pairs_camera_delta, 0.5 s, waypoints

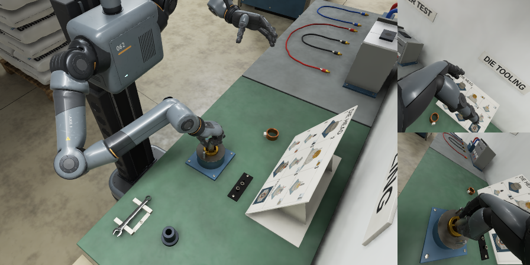R 41 38 1043, 3 66 75, 89 -36 28, 16, tips 16 33 123, 25 64 124, 6 66 124, -13 40 64. L 193 -316 946, 7 90 -43, -100 8 1, 96, tips 17 13 122, 29 -106 123, 6 -107 125, -18 -107 121. Base. Camera 918, -3 -65 -76

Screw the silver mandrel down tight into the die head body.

R: position x=+4 y=-2 z=+1 rotation rx=+2.4 ry=+41.2 rz=+46.7 grip=-15 thumb thumb_x=+5 thumb_y=+35 thumb_z=-17 index index_x=-2 index_y=-18 index_z=-7 middle middle_x=+0 middle_y=-16 middle_z=-7 ring ring_x=+0 ring_y=+0 ring_z=-6 | L: position x=+1 y=+0 z=+0 rotation rx=+0.0 ry=-0.1 rz=+0.0 | base forward=+0 left=+0 turn_left=+0.0
